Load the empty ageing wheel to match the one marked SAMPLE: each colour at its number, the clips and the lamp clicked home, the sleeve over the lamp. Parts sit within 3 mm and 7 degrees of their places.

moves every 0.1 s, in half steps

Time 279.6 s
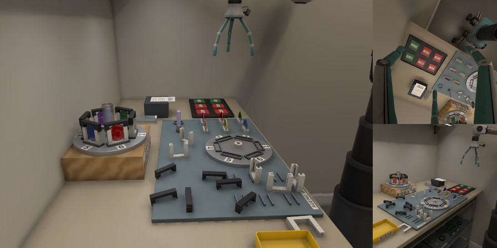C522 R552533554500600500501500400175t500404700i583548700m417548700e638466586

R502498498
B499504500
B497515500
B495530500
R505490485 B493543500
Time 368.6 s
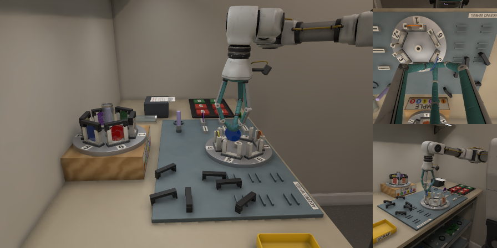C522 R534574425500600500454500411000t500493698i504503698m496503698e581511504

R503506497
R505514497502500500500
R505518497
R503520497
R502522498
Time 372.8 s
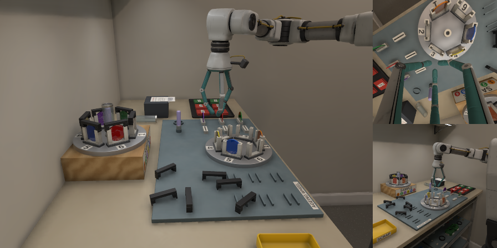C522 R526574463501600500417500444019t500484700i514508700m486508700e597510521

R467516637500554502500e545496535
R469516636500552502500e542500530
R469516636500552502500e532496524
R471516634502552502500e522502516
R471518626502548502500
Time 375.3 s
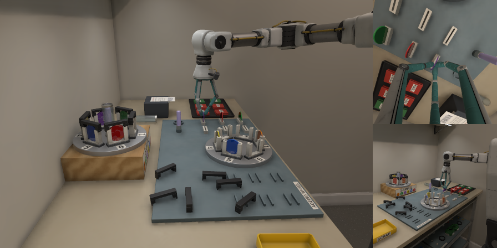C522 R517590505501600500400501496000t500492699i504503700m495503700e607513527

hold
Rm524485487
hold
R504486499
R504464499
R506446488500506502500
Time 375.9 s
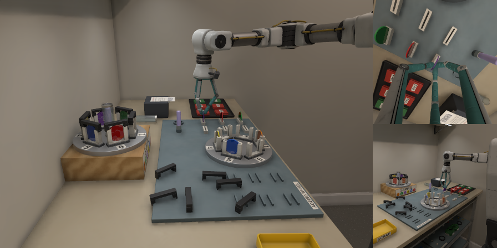C522 R517588505500600500400500496000t500493698i504503699m496503699e607513527

R512434471500516500500
R522438442500534500500
R532446413500552500500e493484497
R539456391500566500500e491484496
R544460379500572500500e488490492
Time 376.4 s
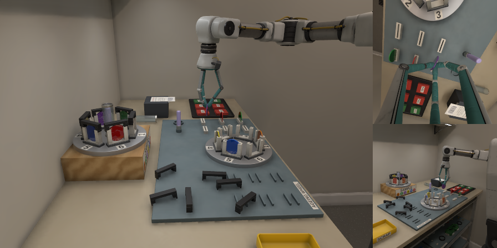C522 R521577493500600501402500521000t500493698i504503699m496503699e607509527

R545462375500576500500e481494488
R547464374500576500500
R545464375498576500500
R544464377498576500500
R541476392498568498500
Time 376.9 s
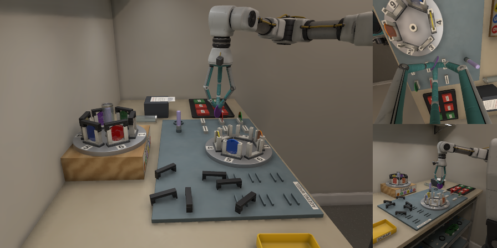C522 R529570468499600501426499567000t500493698i504503699m496503699e601508524

R532494415500556498500
R524512441500538498500
R515528466500522500500
R508528482
R504520491
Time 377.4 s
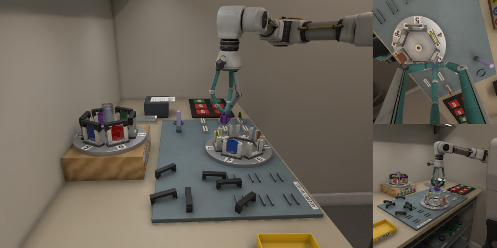C522 R533573456500600501446499584000t500493698i504503699m496503699e597510521

R503508495498500500500
hold
hold
hold
R502504500
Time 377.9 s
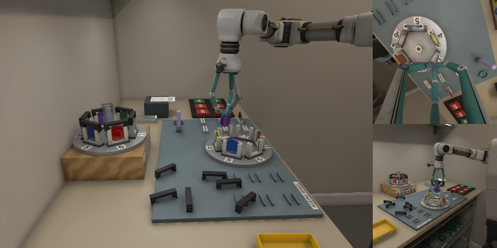C522 R533574456500600500446500584000t500493698i504503699m496503699e598511521

R502512502502500502500
R504516501
R504518499
R502520498e505502503
R502524498
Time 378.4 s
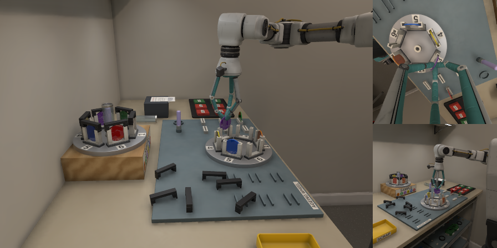C522 R534577456500600501446499584000t500493698i504503699m496503699e598512521

R502528498
R502530500
R502528500
R502522498
R502512498
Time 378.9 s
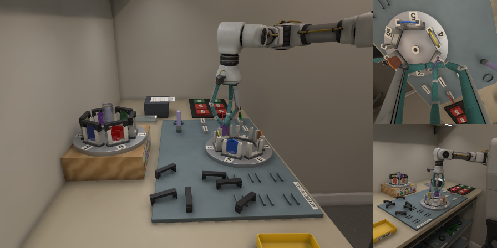C522 R533583457500600501446499584000t500493698i504503699m496503699e598514521

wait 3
R503498497
hold
hold
Rt500515495i482489491m518489491
Rt500505498i494496497m506496497
Rt500499500i501500500m499500500
Rt500499500i501501500m499501500
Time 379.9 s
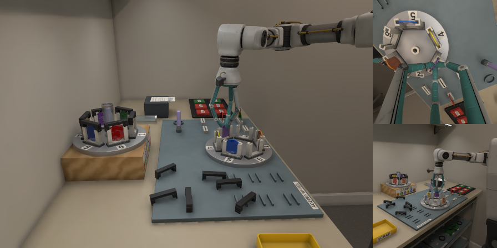C522 R533584456499600501446499584002t500491699i505504699m495504700e598514521

Rt500499500i501501500m499501500
Rt500498500i502501500m498501500
Rt500494500i506503500m494503500
Rt500493500i506502500m494503500
Rt500496500i505502500m495502500
Rt500500501
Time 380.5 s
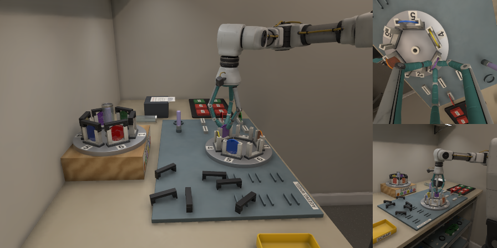C522 R533584456499600501446499584016t500484699i512507699m488508700e598514521

hold
hold
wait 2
R502474498
R502450500t500499500i502501500m498501500
R502428510500496500500
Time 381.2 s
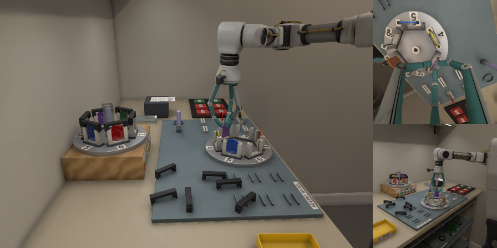C522 R533581456499600501446499584017t500485700i513508699m487508700e598513521

R504426526500488500500
R505448560500466498500
R507476593500442498500
R509502621500424498500
R510516635500416500500
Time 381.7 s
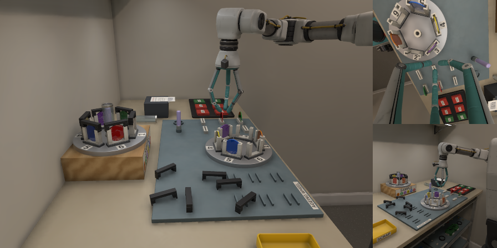C522 R534573469500600500426500567020t500484700i514509700m486509700e606509527

R511522641500414500500
R511524641500412500500e582490543
R511524639500412500500
R509524629500418500500
R508530599502438500500
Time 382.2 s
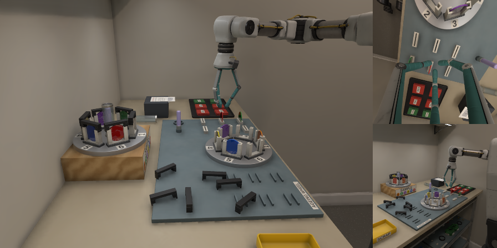C522 R536578497500600499401500514020t500484700i514509700m486509700e621508534

R506536564502460500500
R505528532
hold
R502504502500496502500
R502498498
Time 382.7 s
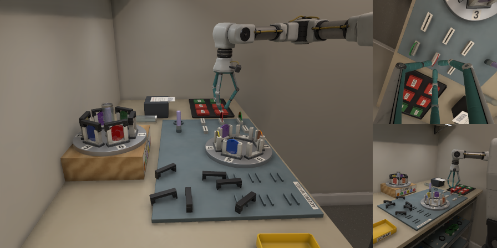C522 R537583506500600500400500496020t500484700i514509700m486509700e625509536

hold
hold
R501510496502500500500
R501522496
R501530496
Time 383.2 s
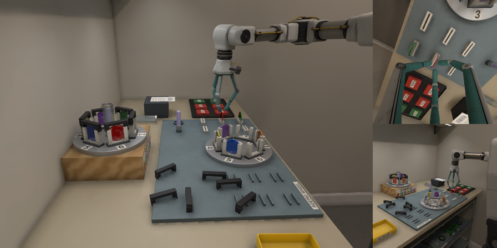C522 R537586506500600500400500496020t500484700i514509700m486509700e624509536

R502530498t500504500i498498500m503498500
R503522497t500506500i496497500m504497500
R503512497t500506500i496497500m504497500
R502504498t500506500i496498500m505497500
R502500498t500506500i495498500m505497500
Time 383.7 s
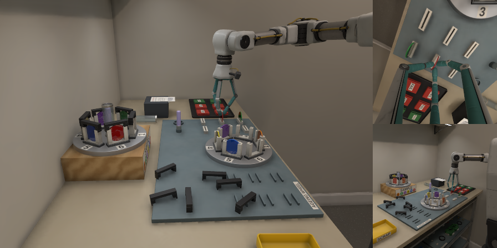C522 R537590506500600500400500496007t500491700i510506700m491505700e624510535

Rt500502500i495498500m505497500
Ri495497499m500499499
Rt500500499i495496499
Rt500504499i498498499m503498499
Rt500512495i490493495m514492495
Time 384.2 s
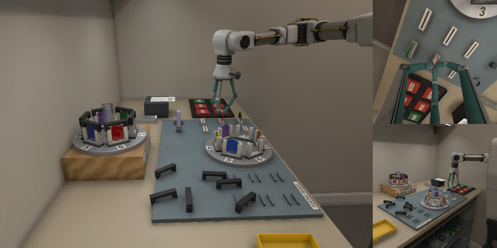C522 R537590506500600500400500496003t500492700i506505700m493505700e624510535

Rt500520492i482488490m523486490
R502486498t500523490i476484487m525483487
R502464498i476484487
R502440498
R503424495t500521491
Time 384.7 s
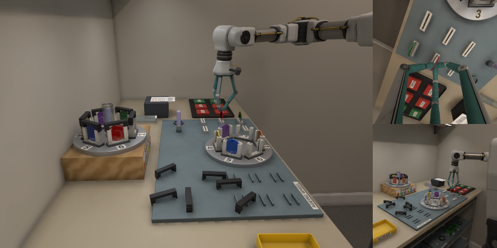C522 R537584506500600500400500496000t500494699i504504699m496504699e624510535

R506418480500504500500
R511424459500514500500
R517438429500526500500
R523460401500538500500e473490490
R526476381500546500500m522483487
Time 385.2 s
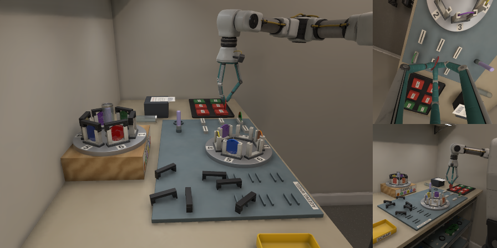C522 R539573496500600500400500508000t500494699i504504699m496504699e622507535

R530486370500550500500
R531490366500550498500
R531492366500550498500
R531492366500552498500
R531492366500552500500i478483488m521482488
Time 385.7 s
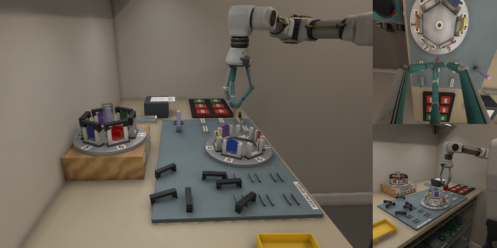C522 R544571467501600501410500544000t500494699i504504699m496504699e611508530

R531492364498552500500e435502459
R531492364498552500500
R531492366498552500500
R531492366500552500500
R529496374500548500500
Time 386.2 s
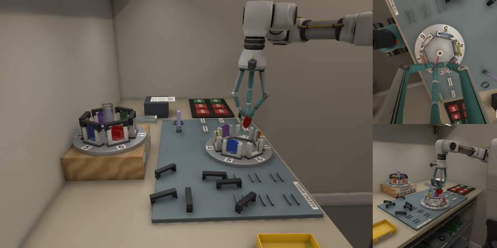C522 R549570443500600500429500571000t500494699i504504699m496504699e596508520

R526502389500544500500
R520512417498534500500
R515524447
R510526471
hold
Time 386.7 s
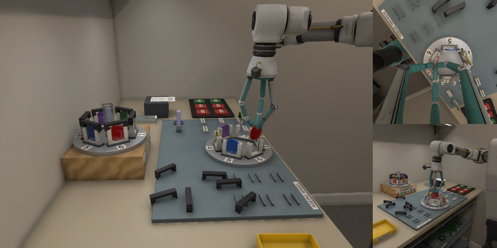C522 R552573427500600500446500584000t500494699i504504699m496504699e587511511

hold
Rm520481488
hold
hold
R502506498
